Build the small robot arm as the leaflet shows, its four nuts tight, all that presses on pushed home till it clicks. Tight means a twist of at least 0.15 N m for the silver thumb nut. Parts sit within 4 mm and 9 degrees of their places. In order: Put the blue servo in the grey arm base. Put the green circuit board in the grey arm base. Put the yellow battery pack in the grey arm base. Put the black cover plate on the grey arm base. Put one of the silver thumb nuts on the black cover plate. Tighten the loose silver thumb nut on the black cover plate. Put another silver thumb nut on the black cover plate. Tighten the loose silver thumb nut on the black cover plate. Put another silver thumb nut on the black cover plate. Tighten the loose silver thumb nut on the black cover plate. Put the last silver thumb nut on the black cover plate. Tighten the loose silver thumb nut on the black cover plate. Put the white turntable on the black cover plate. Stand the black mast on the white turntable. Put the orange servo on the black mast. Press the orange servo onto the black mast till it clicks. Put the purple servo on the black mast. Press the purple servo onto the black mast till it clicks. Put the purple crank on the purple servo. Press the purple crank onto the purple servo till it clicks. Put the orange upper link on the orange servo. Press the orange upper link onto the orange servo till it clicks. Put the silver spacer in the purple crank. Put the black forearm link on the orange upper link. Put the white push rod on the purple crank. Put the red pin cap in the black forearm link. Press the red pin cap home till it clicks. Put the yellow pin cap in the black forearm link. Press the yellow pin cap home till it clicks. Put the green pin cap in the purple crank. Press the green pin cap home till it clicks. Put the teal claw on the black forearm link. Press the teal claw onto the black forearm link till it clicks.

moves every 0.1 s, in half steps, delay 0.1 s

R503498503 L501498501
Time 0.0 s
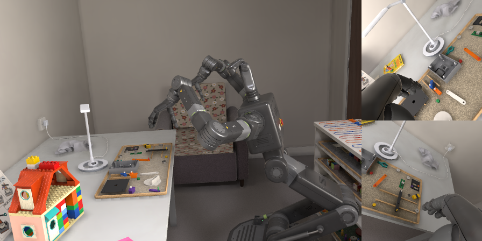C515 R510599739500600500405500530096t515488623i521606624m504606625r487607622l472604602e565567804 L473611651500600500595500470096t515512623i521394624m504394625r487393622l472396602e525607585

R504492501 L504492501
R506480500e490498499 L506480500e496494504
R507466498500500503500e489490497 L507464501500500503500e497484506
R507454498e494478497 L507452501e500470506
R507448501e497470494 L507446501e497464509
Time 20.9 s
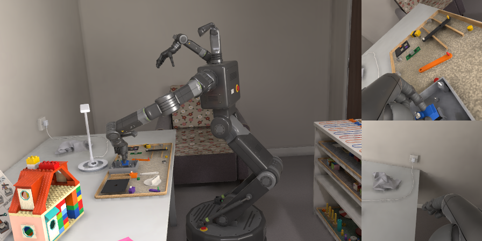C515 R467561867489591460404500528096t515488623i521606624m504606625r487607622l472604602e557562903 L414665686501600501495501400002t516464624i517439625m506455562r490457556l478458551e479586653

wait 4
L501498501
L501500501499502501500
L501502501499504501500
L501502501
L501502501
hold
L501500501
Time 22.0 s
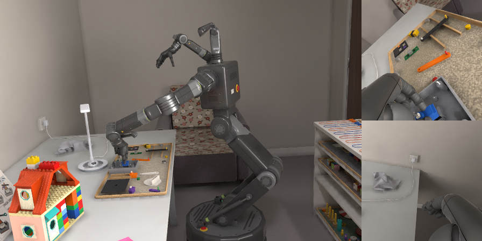C515 R467561867489591460404500528096t515488623i521606624m504606625r487607622l472604602e557562903 L414666686500600501493501400002t516464624i517439625m506455562r490457556l478458551e478587653

L501500501
L501502501
L501504501
L501504501
L501504501
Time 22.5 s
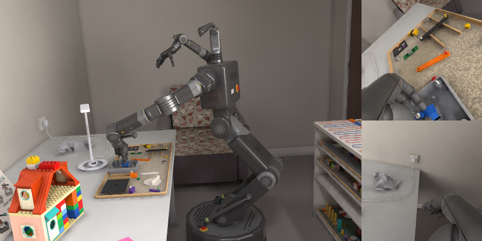C515 R467561867489591460404500528096t515488623i521606624m504606625r487607622l472604602e557562903 L414667686500600501494501400002t516464624i517439625m506455562r490457556l478458551e478587653

L501502501
L501502501
L500504500
L500504500
L501504501
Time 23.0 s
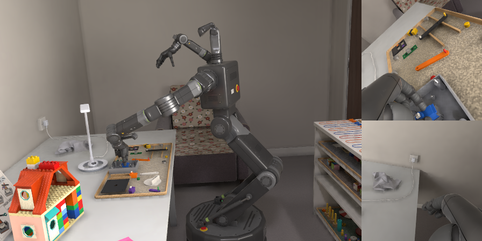C515 R467561867489591460404500528096t515488623i521606624m504606625r487607622l472604602e557562903 L414668686500600501493501400002t516464624i517439625m506455562r490457556l478458551e478588654

L501504501
hold
hold
hold
L501500501
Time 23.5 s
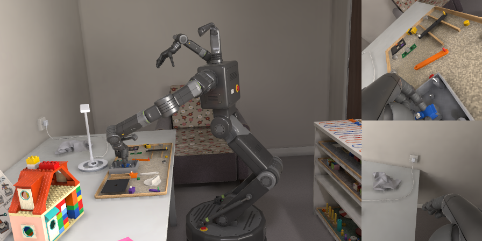C515 R467561867489591460404500528096t515488623i521606624m504606625r487607622l472604602e557562903 L414670686500600501494501400002t516464624i517439625m506455562r490457556l478458551e478589654

L501502501
L501504501
L501506501
L501508501
L501510501
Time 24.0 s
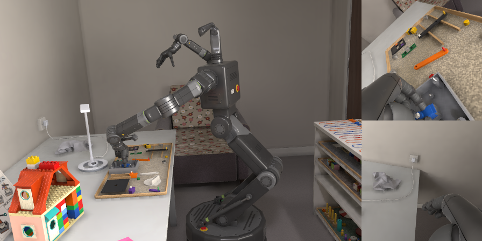C515 R467560867489591460404500528096t515488623i521606624m504606625r487607622l472604602e557562903 L414670686500600501494501400002t516464624i517439625m506455562r490457556l478458551e477589654

L501514501
L501516501
L503516500
L503518500
L503520500
